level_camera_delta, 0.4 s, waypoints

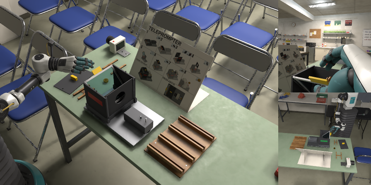R -234 850 1061, 84 50 22, 53 -67 -52, 40, tips 15 20 124, 24 74 126, 6 74 125, -10 40 65, -21 38 58. Base. Camera 1067, 0 69 72, 100 0 0

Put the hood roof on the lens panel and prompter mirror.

R466494535485455522501t500500500i500500500m500500500r500500500l500501501 B500500500
